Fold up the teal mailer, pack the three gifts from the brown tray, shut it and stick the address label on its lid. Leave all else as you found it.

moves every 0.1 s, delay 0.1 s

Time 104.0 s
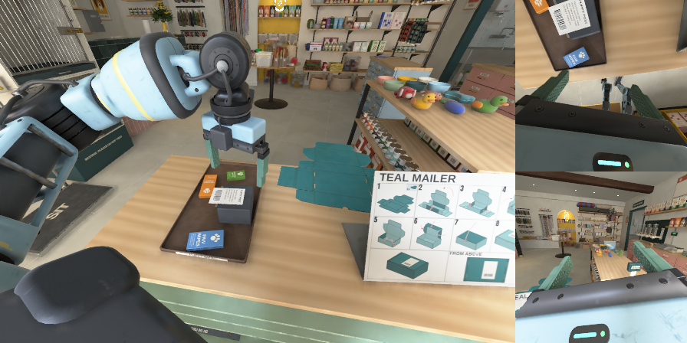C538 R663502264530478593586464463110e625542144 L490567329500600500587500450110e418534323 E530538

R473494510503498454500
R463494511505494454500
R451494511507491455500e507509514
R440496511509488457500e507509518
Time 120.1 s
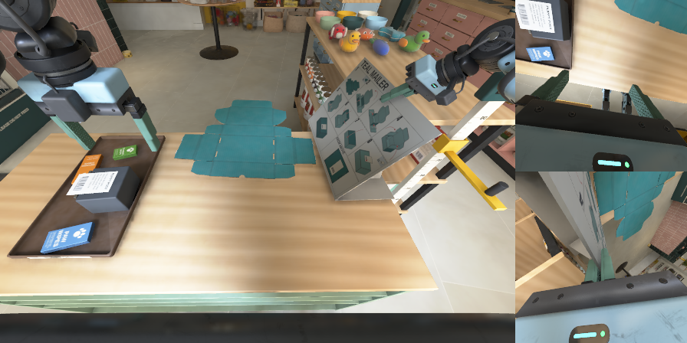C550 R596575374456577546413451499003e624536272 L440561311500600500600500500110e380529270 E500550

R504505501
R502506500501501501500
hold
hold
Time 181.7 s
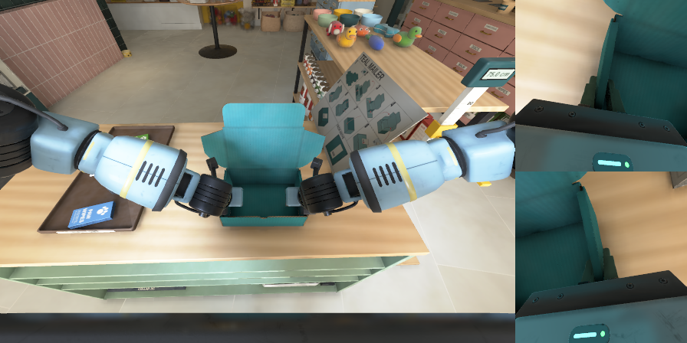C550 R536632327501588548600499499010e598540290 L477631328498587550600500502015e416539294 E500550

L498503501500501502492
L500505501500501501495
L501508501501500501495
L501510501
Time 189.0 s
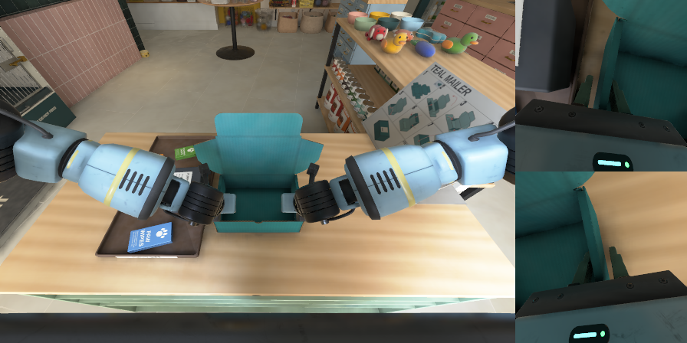C550 R533632322500588548600500499031e596541290 L473632323498587549600501502030e411540292 E500550

R501480490496500499500 L499481490495502500500
R501466487494500500500 L499468488493501500500
R501461485492500500500 L498464486491501500500
R503464486490501500500 L496466487489500500500
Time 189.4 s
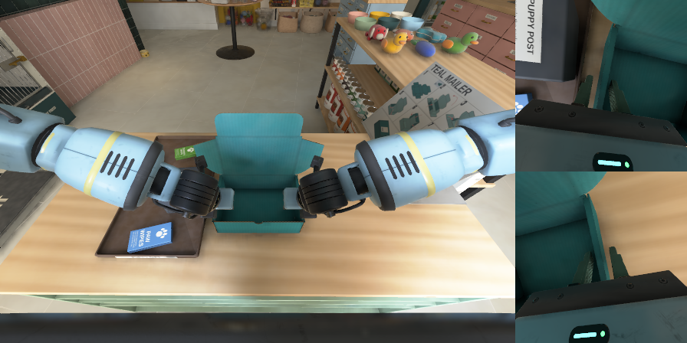C550 R533620316500592539600500499031e600532288 L473620318500592539600500500030e408530290 E500550

R505466487487503501500e510473490 L494469488488498500500e493486494
R504475490489503501500 L495478491490498499500
R502489496 L498490496494499499500e498487496
R501499499 L499498499
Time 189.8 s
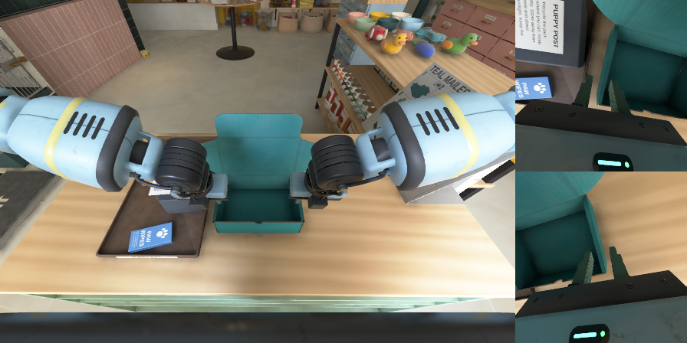C550 R535610312500596527600501496031e603525286 L471612314501596526600499502030e403526287 E500550

hold
hold
hold
hold
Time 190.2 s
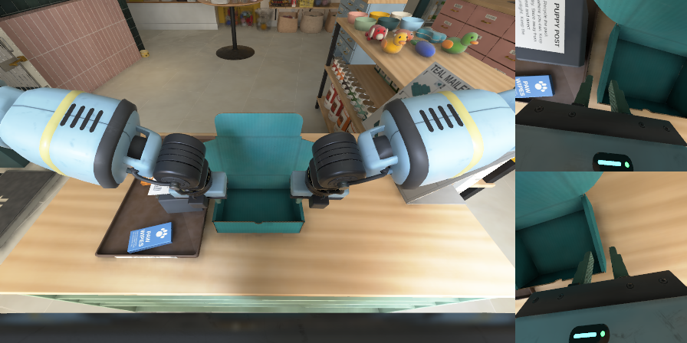C550 R535610312500596526600501496031e603524285 L471611314500597526600499502030e404523286 E500550

R501500501
hold
hold
hold
R508498500498502500514 L481499508500499500540
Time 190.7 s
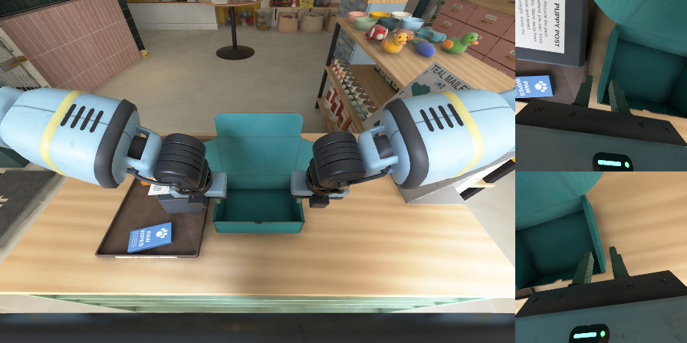C550 R535610312500596526600501496031e604524285 L471611314500597526600499502030e404523286 E500550

R516496500496504500500 L461498516500498500540
R518494501495505501500 L453498519499497500533
R518494501495505501500 L453498519
R519495501496505501500 L455497520499498501500
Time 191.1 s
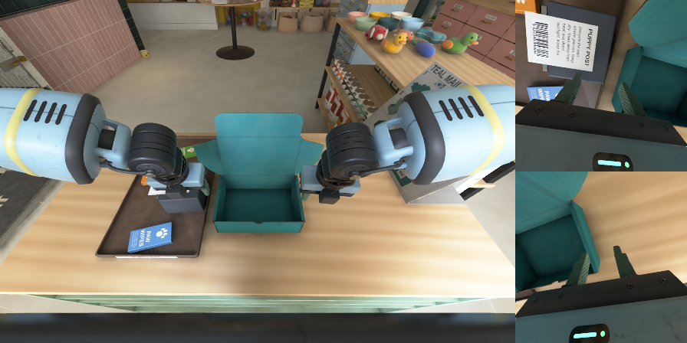C550 R542608313501598521599502490045e608524282 L455610320500597525600499505072e394524281 E500550

R519495500496505500500e512496490 L456497522499497501500e474510482
R519494501496505500500e512495490 L457498524499497501500
R518494501496505501500 L458499527499497500500
R518495501495505501500 L461497531499498500500
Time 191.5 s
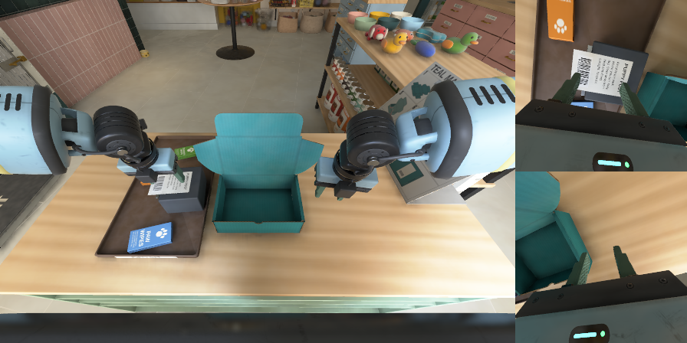C550 R551605313501599514598502481045e616523276 L434609331499597523600499509072e381528271 E500550

R519495501495505500500 L463497533499498501500
R518494501496505500500 L465498535499497501500
R518494501496505500500 L467499537
R518494501496505501500 L469501538500498501500
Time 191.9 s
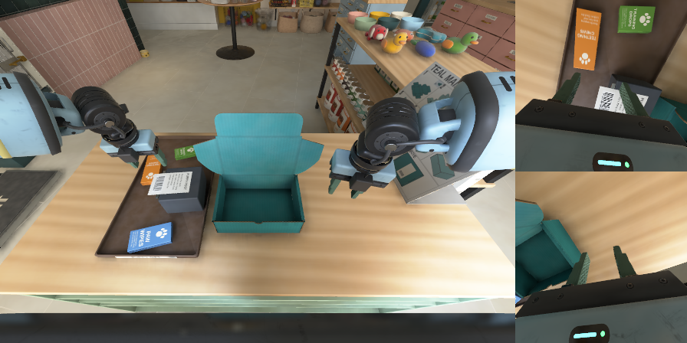C550 R559602313501600507596501474045e621523272 L418608346498598521599499512072e382530272 E500550

R518495501496505501500 L471505536499498501500
R518495501496505500500 L478516528499498500500
R515495500496505500500e506497493 L486526518
R510497500497503500500 L493522509
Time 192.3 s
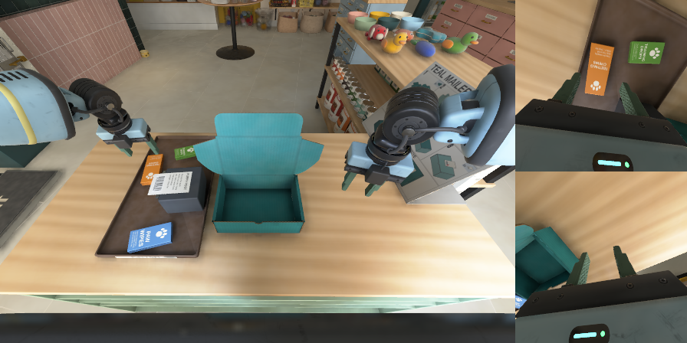C550 R566600313500600501594500467045e625523268 L408614358497598520599500515072e387536278 E500550

R505498500 L497510504
L500503501
R500500500
hold
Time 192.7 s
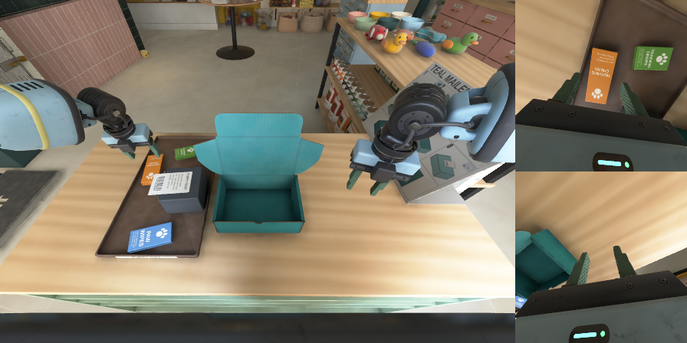C550 R567600313500600500594500466045e625523268 L407617359497598520599500515072e388538279 E500550

hold
hold
hold
L501499500
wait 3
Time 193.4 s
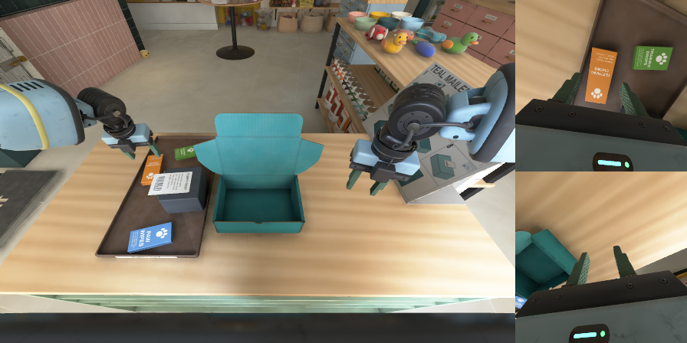C550 R567600313500600500594500466045e625523268 L408617359497598520599500515072e388538279 E500550

L502516498500498500500
L503532497500497500500e506511505
L501536498
L501527500
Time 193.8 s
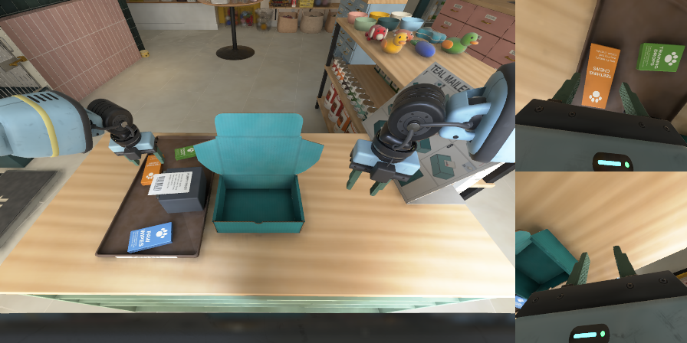C550 R567600313500600500594500466045e625523268 L408626358496598520598500517072e389540280 E500550

L503515500
L505506500
L504504501
L502507500
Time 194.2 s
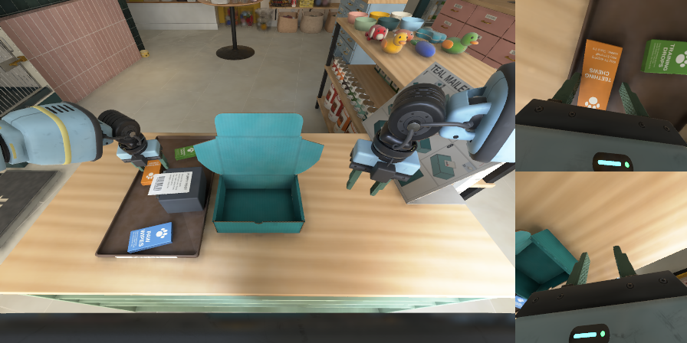C550 R567600313500600500594500466045e625523268 L409632359496598520598500518072e391544281 E500550

L500506500
hold
hold
L500502500500500500472
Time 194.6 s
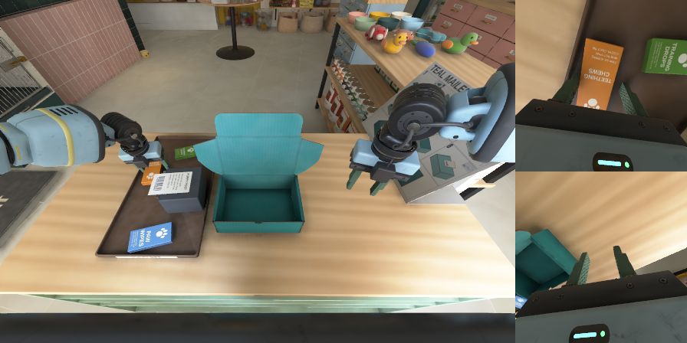C550 R567600313500600500594500466045e625523268 L410633359496598520598500518072e392545282 E500550

hold
hold
hold
hold
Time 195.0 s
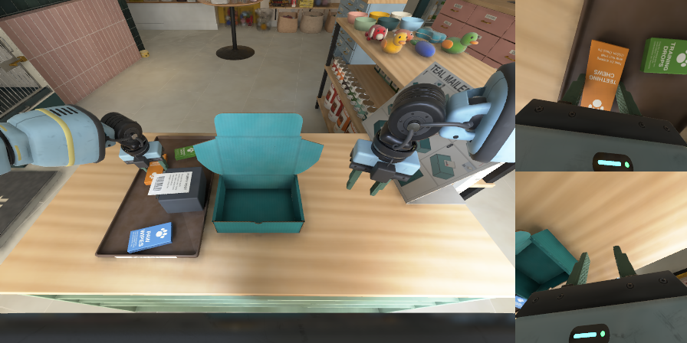C550 R567600313500600500594500466045e625523268 L410633359497598521598499518054e392545282 E500550

hold
L498479500
L498456499
L501444497
L503448491
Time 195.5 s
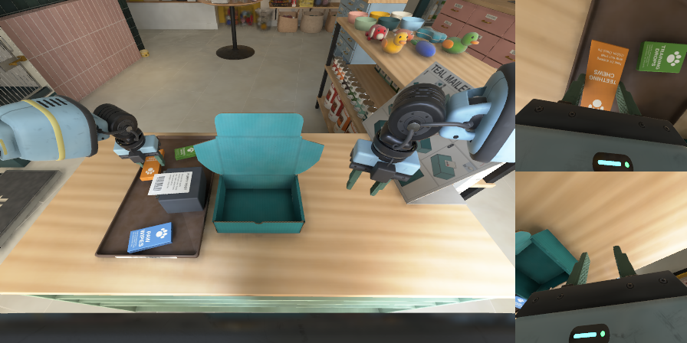C550 R567600313500600500594500466045e625523268 L410624358497598521598500517054e390540280 E500550

L508454482500501500500e485471484
L514462470500502501500
L518472461500503500500
L521480456499504500500
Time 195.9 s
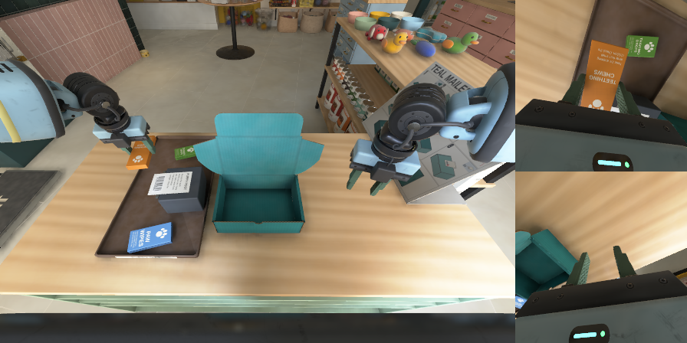C550 R567600313500600500594500466045e625523268 L415602348496598521599500515054e381527271 E500550

L525489455499504500500
L530494456500504500500
L534500459500504499500e498494495
L538505463499504499500
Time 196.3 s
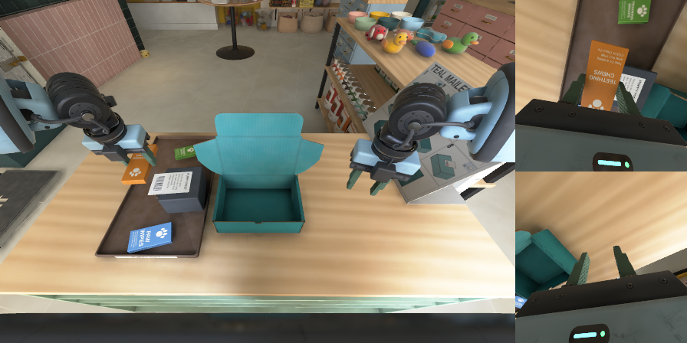C550 R567599313500600500594500466045e625523268 L425598332497598521600500510054e376525265 E500550

L542511467499504500500
L544513472500504500500
L547513479500504499500e524498524
L549512484e531496528
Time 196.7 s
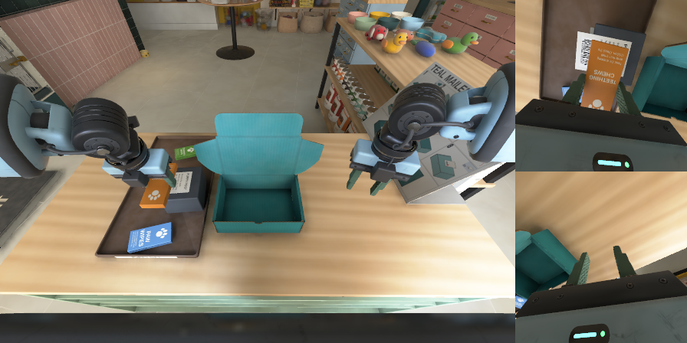C550 R567600313500600500594500466045e625523268 L442602318498598521600501504054e381524270 E500550

L551510489499502499500
L553508494
L553506499500501500500
L552504502501501500500e548502525
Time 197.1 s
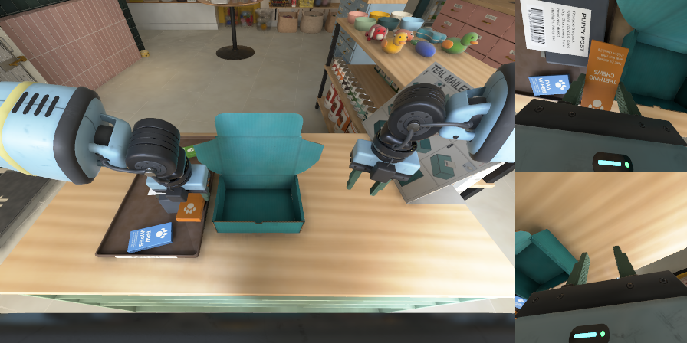C550 R567600313500600500594500466045e625523268 L464606313500598520600500501054e397524282 E500550

L553503504e549500521
L553502506
L553502507
L552502507
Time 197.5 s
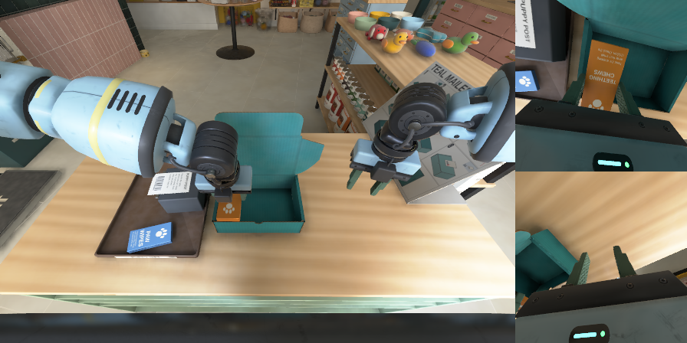C550 R567599313500600500594500466045e625523268 L487608314499598521600500501054e418524292 E500550

L550501506
L544501506
L529500504e529501501
L514500502e514500500
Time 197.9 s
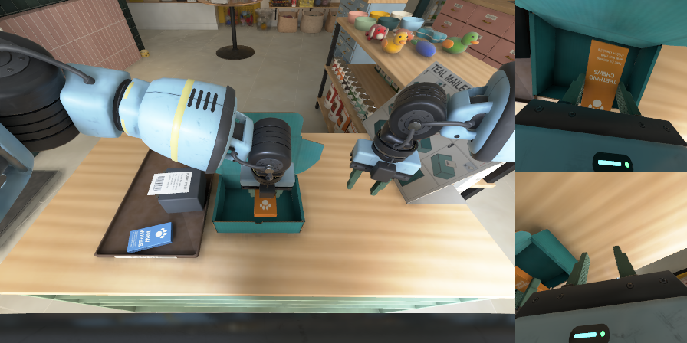C550 R567599313500600500594500466045e625523268 L510608317499598520600500501054e441528295 E500550

Le502501500
hold
hold
L500501500
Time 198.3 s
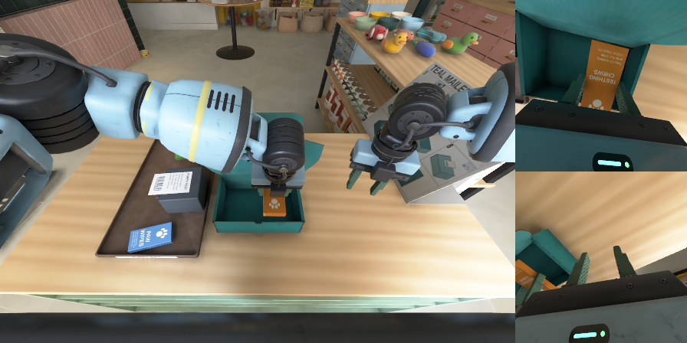C550 R567600313500600500594500466045e625523268 L512609318500598521600500501054e442529296 E500550

L501503501
L502517505
L503533509500499500500
L502542507
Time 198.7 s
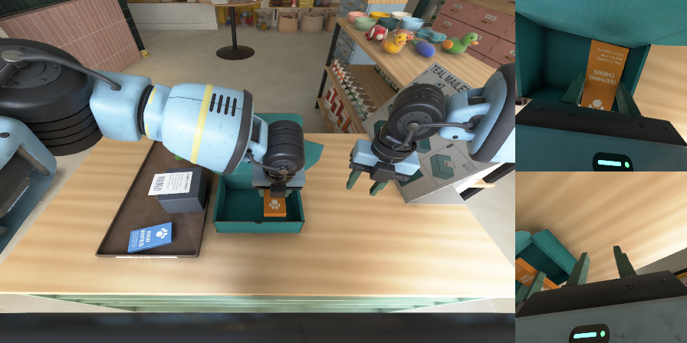C550 R567600313500600500594500466045e625523268 L513614320500598521600500501054e444534296 E500550

L501542503
L500537500
L500529500e507516500
L501516499e505508500
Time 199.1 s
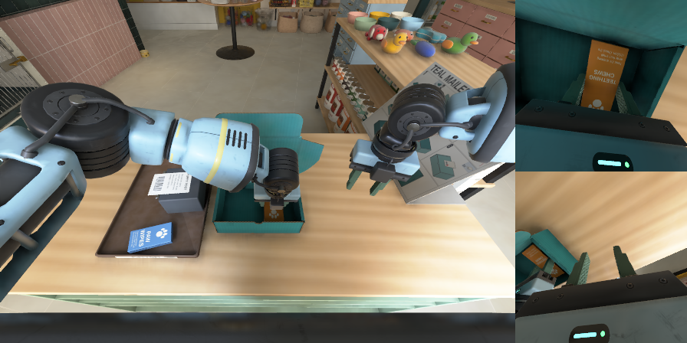C550 R567600313500600500594500466045e625523268 L513631321499598521600501502054e447544296 E500550

Le502503500
hold
hold
L500501500500500500520
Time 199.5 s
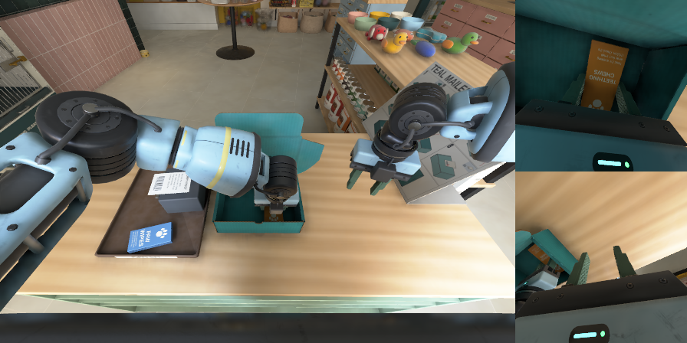C550 R567599313500600500594500466045e625523268 L513633321499598521600500502054e447544296 E500550

hold
hold
hold
hold
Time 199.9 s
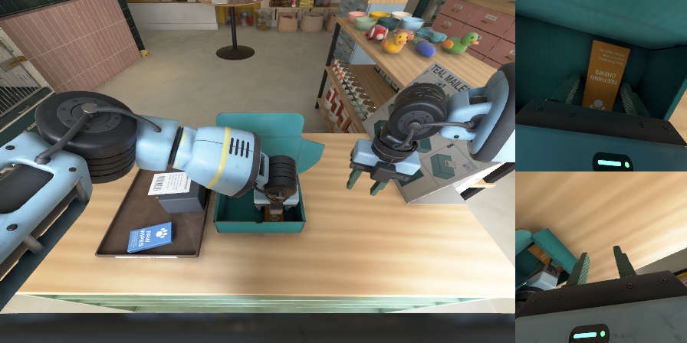C550 R567599313500600500594500466045e625523268 L513633321500598521600500502074e447544296 E500550

hold
L500498499
L500478498
L499457497
L492448495
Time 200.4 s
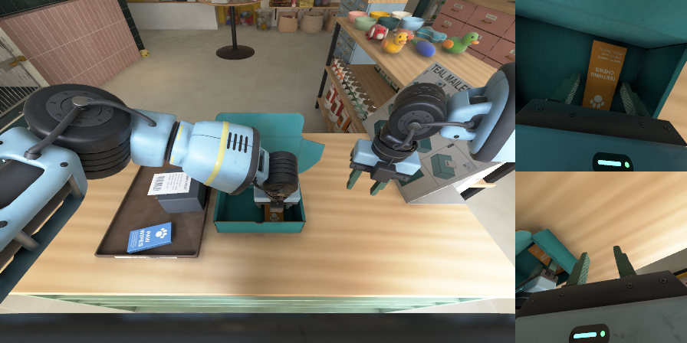C550 R567599313500600500594500466045e625523268 L513624320500598521600500501074e445538296 E500550

L484451493
L470463493e468471496
L456475492e457477494
L448486491e452485491
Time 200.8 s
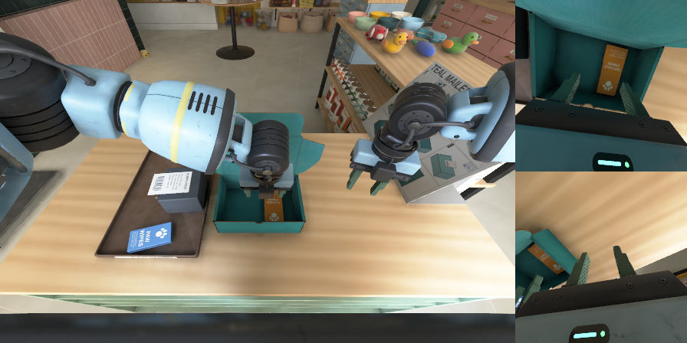C550 R567599313500600500594500466045e625523268 L504608317500598521600500501074e436528295 E500550

L446493491e450490488
L446500491499498500500e450494485
L446501492499496500500
L447501491500492501500
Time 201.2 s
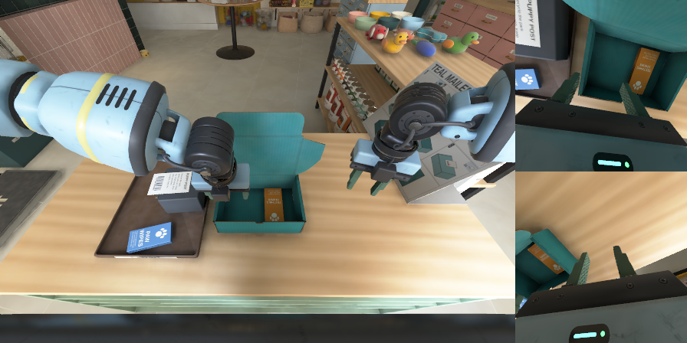C550 R567599313500600500594500466045e625523267 L478605312500598521600499504074e408522288 E500550

L448501491500487501500
L455502491500483500500
L463502492500482500500e473499483
L470502493500481500500
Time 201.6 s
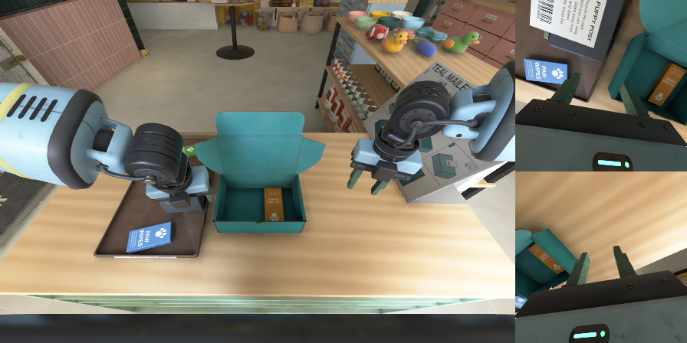C550 R567599313500600500594500466045e626523268 L458606308495598520596499527074e393523280 E500550

L475501494500481500500
L479502494499481501500
L482499495500481500500
L484500495500481500500
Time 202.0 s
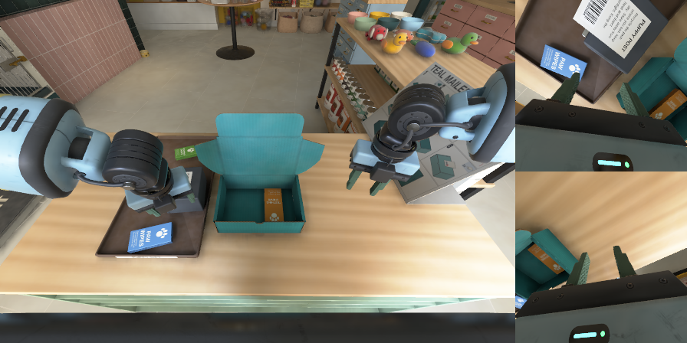C550 R567600313500600500594500466045e625523268 L449607306490598518587500550074e388524276 E500550

L485500495500481500500e493500494
L486500495500481500500e496497495
L488500495500481500500e496500496
L489500495500481500500e495502496
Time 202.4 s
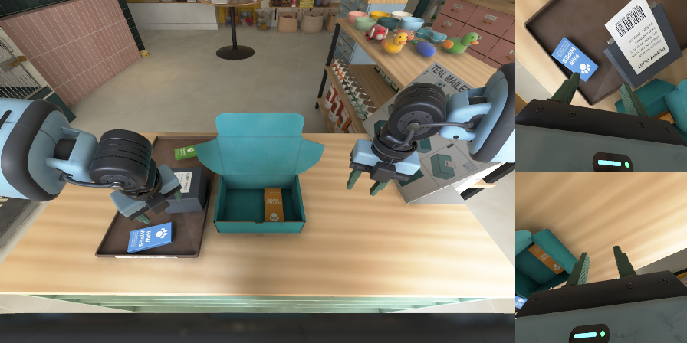C550 R567600313500600500594500466045e625523268 L443607304485598515569500573074e384524273 E500550

L489500495500481500500e496500496
L489501495500481500500
L490500496500481500500
L490500495500481500500
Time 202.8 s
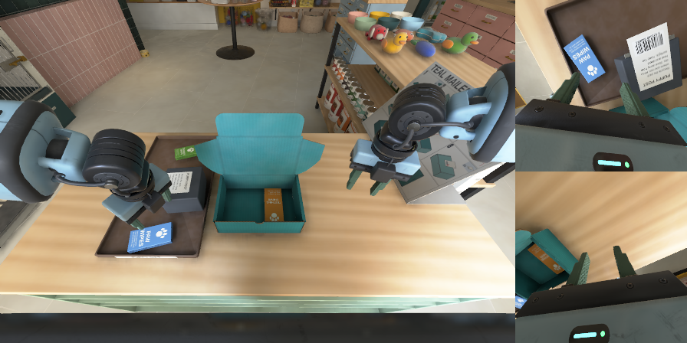C550 R567600313500600500594500466045e625523268 L438607302481598509541500591074e382525271 E500550

L490501495500482500500
L490502495500482500500
L490502495500481500500
L490502495500481500500
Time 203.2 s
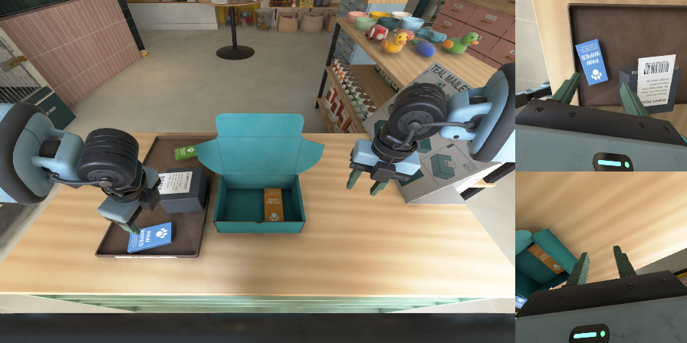C550 R567600313500600500594500466045e625523268 L434608299480598504518500598074e380526270 E500550

L490502495500481500500e496499495
L490504495500481500500
L491506496500482500500
L493516496500485500500
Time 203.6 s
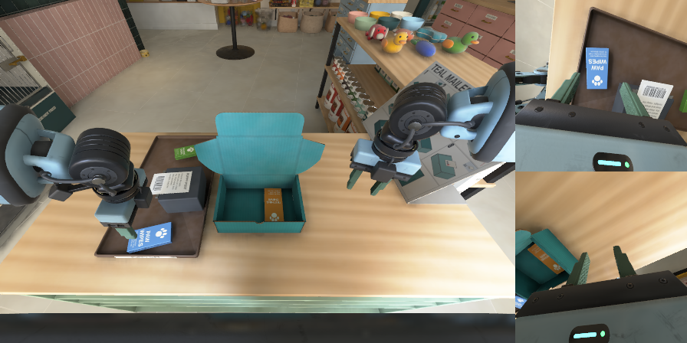C550 R567599313500600500594500466045e625523268 L429609297479598497486500599074e377527267 E500550

L495524497500490500500
L498519499500494500500
L499509500
hold
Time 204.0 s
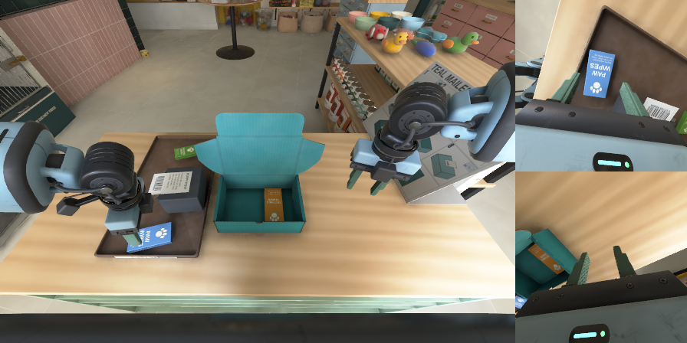C550 R567599313500600500594500466045e625523267 L428617296479598495475500597074e377531268 E500550

hold
hold
L501516499500499499500
L502532498500498499500
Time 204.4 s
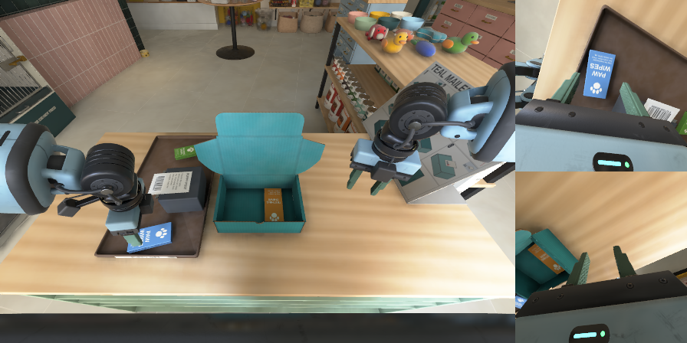C550 R567599313500600500594500466045e625523268 L428617296480598495475500597074e377531268 E500550

L502535498e503526506
L501527500e500524502
L499515502e501514501
L499506505
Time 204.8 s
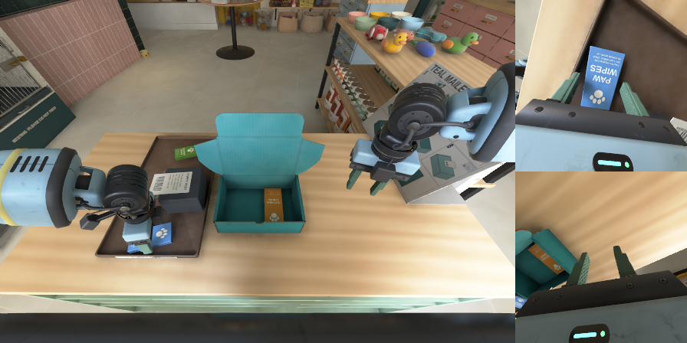C550 R567600313500600500594500466045e625523268 L428631296480598494473501596074e378542270 E500550

L499506504
L500507502
L500505500
hold
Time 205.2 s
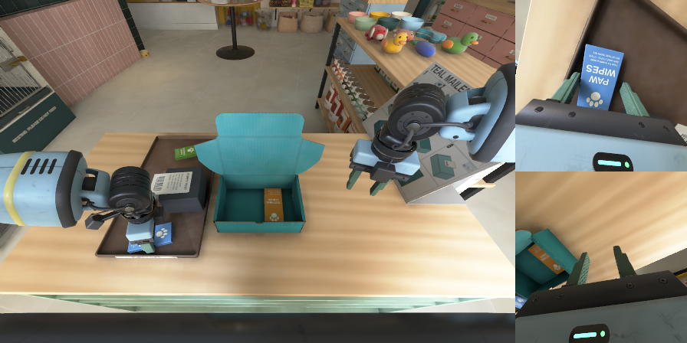C550 R567600313500600500594500466045e625523268 L428633297480598494473500596074e379543271 E500550

hold
L500502500501500500471
hold
hold
hold
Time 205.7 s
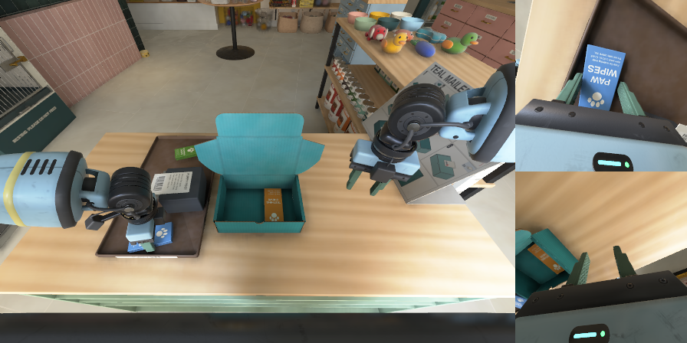C550 R567600313500600500594500466045e625523268 L428633297480598494474501596058e379543271 E500550

hold
hold
L499479501
L499456501
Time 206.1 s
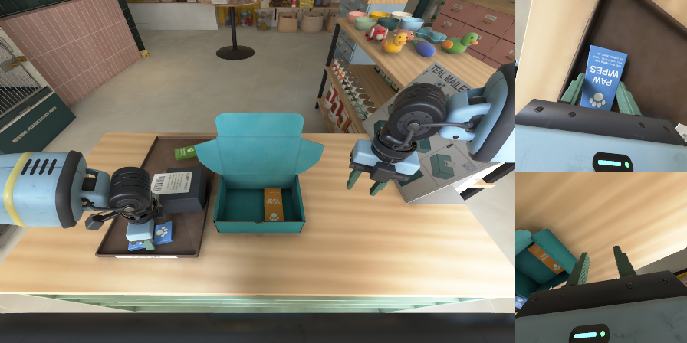C550 R567600313500600500594500466045e625523268 L428633297480598494473501596056e378541270 E500550

L501448501500504501500
L504455502499509501500e500477497
L507467504499514501500
L509480505499518500500
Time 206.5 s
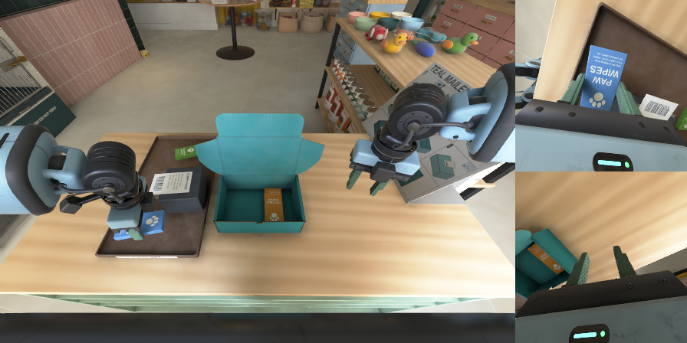C550 R567600313500600500594500466045e625523268 L429612298480598497483500598056e376532267 E500550

L510489504500519500500
L510492505500519500500
L510494505500519500500
L510496505500519500500
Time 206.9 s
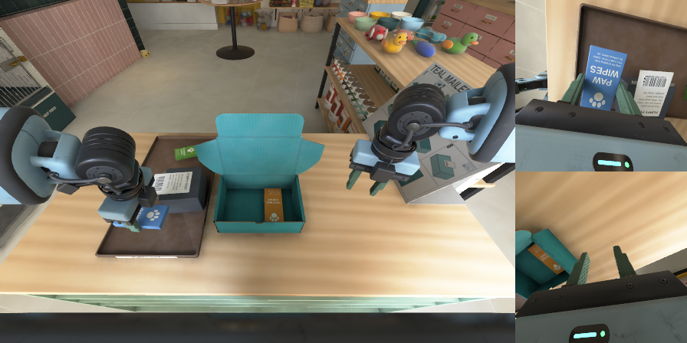C550 R567600313500600500594500466045e625523268 L433608300479598502508500600056e378531269 E500550

L510497504500519500500
L510498504500519500500
L510499505500519500500e507494505
L510500505500518500500e506495505
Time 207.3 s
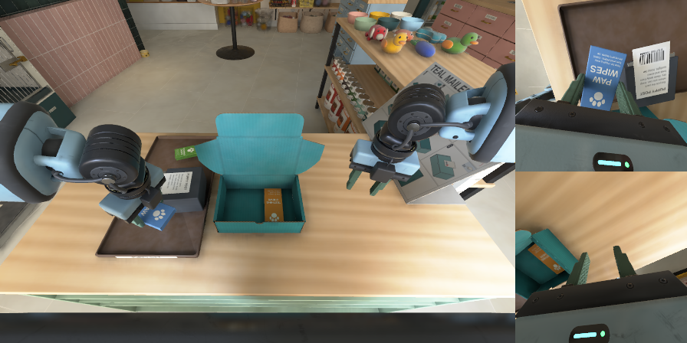C550 R567600313500600500594500466045e625523268 L437606302481598508536500593056e380530270 E500550

L510499504500518500500
L510500504500519500500
L510502504500519500500
L511501505500519500500
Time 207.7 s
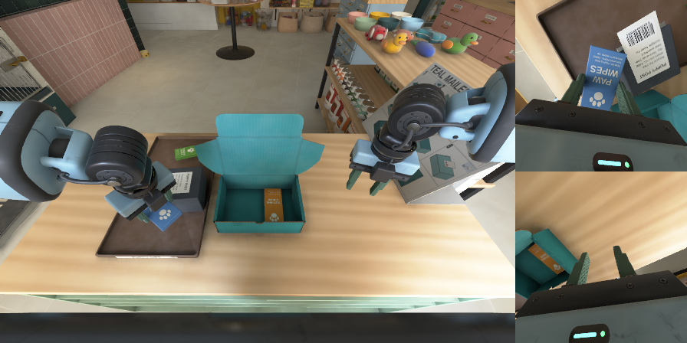C550 R567600313500600500594500466045e625523268 L441606304484598513561500579056e382529272 E500550

L512500505500519501500
L513501505500519500500
L514501505500519500500
L515501505500518500500e507497506
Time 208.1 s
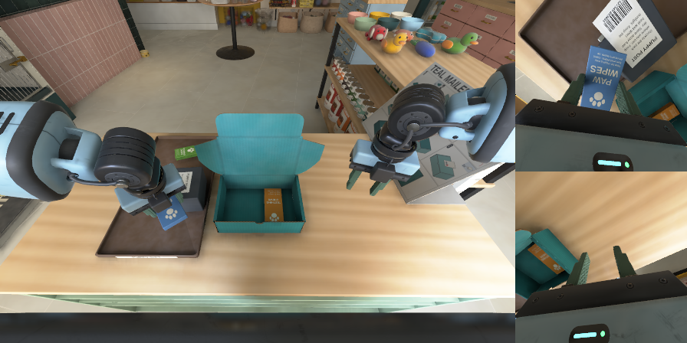C550 R567600313500600500594500466045e625523268 L446607306488598517581500558056e384529274 E500550

L516501505500518500500e509496507
L518501506500519500500
L521501506500519500500
L525502507500519500500
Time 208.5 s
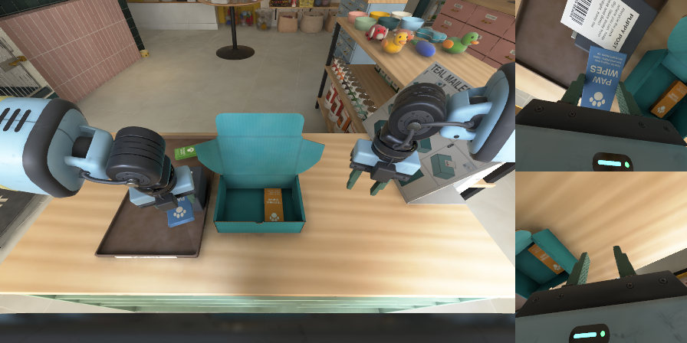C550 R567599313500600500594500466045e625523268 L453607308493598520594500533056e388528277 E500550

L532502509500518500500
L540502510500517500500
L548503511500511500500e540501523
L551503512500505500500e547501523
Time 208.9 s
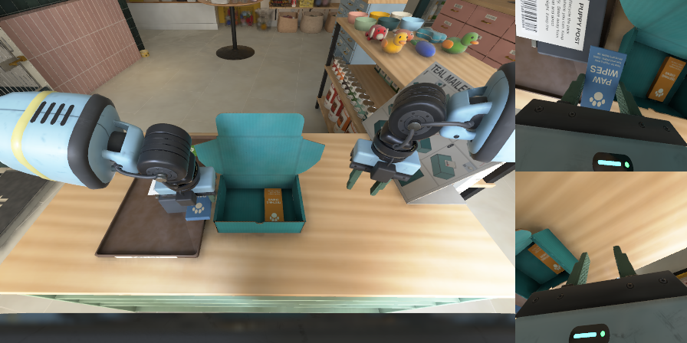C550 R567599313500600500594500466045e625523268 L467608312499598521600500506056e398529284 E500550

L550503512e549503520
L545503510e544504515
L530501506e527502508
L514499503e511501503
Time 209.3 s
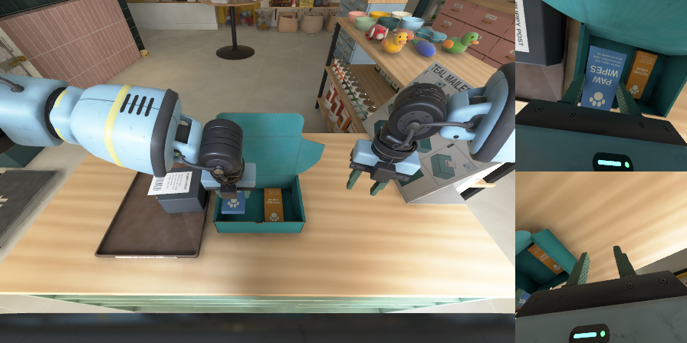C550 R567600313500600500594500466045e625523268 L489609317499598520600500502056e418530293 E500550

L504500501
hold
hold
hold
